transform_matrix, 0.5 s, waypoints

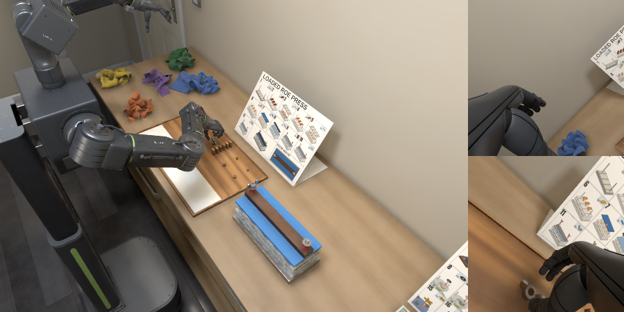R 569 45 51, 0 0 -100, 99 -10 0, 32, tips 12 17 104, 20 62 105, 5 61 105, -8 33 56, -18 33 50. L 512 347 452, 20 -2 -98, -98 9 -20, 81, tips 13 10 103, 18 -89 104, 3 -90 105, -11 -90 102, -24 -88 86. Base. Camera 17 -951 1082, 39 58 -71, 84 -55 0
right matrix: 0.101 0.995 -0.001 0.569 0.995 -0.101 0.000 0.045 0.000 -0.001 -1.000 0.051; gripper: 0.032; thumb: 0.012 0.017 0.104; index: 0.020 0.062 0.105; middle: 0.005 0.061 0.105; ring: -0.008 0.033 0.056; little: -0.018 0.033 0.050
left matrix: -0.097 -0.976 0.196 0.512 -0.995 0.094 -0.024 0.347 0.005 -0.197 -0.980 0.452; gripper: 0.081; thumb: 0.013 0.010 0.103; index: 0.018 -0.089 0.104; middle: 0.003 -0.090 0.105; ring: -0.011 -0.090 0.102; little: -0.024 -0.088 0.086
base: 0.000 0.000 0.000

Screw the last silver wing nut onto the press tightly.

right matrix: 0.093 0.996 -0.002 0.569 0.996 -0.093 -0.001 0.045 -0.001 -0.002 -1.000 0.020; ring: -0.008 0.034 0.056; little: -0.018 0.032 0.050
left matrix: -0.097 -0.976 0.195 0.512 -0.995 0.095 -0.022 0.347 0.003 -0.197 -0.980 0.452
